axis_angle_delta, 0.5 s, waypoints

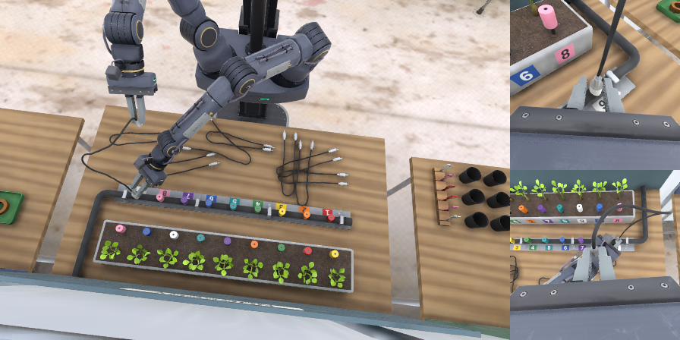R 498 -286 1206, 61 5 -79, 8 -100 0, 10. L 614 -361 892, 58 -54 -61, -68 -73 -1, 24. Base. Camera 891 38 1957, -35 1 -94, -10 99 5

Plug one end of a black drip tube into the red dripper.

right position: 2.4 0.9 -0.4; rotation: 0.07 -0.71 -0.70 0.7; gripper: 0.0
left position: -5.7 11.8 2.8; rotation: 0.05 1.00 0.06 10.6
base: 0.0 0.0 0.0
